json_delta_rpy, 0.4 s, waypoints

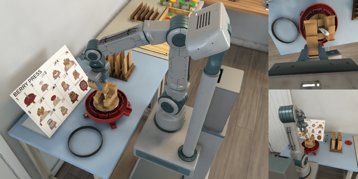R 389 85 266, 0 -7 -100, -9 -99 7, 27. Base. Camera -95 795 1146, 28 -62 -73, -91 -40 0

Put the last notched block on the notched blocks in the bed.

{"arm": {"position": {"x": -1.1, "y": -22.3, "z": -56.0}, "rotation": {"roll": 0.0, "pitch": -0.2, "yaw": 3.6}, "grip": 0.00}}
